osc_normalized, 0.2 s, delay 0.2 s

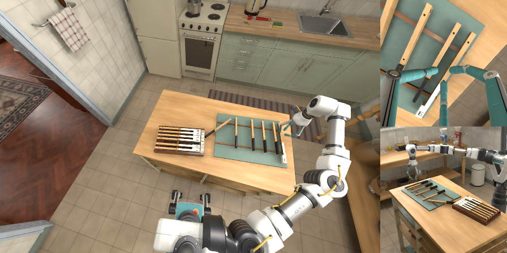R 642 -580 100, 0 1 -100, -6 -100 -1, 26, tips 0 -19 200, 17 10 199, -16 10 199. Base. Camera 185 -4 909, 47 6 -88, 10 -99 -1

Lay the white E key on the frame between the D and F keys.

[-0.005, -0.005, -0.030, -0.002, 0.005, -0.001, 0.70, 0.000, 0.000, 0.000, 0.000, 0.000, 0.000, 0.000, 0.000, 0.000, 0.000, 0.000, 0.000]
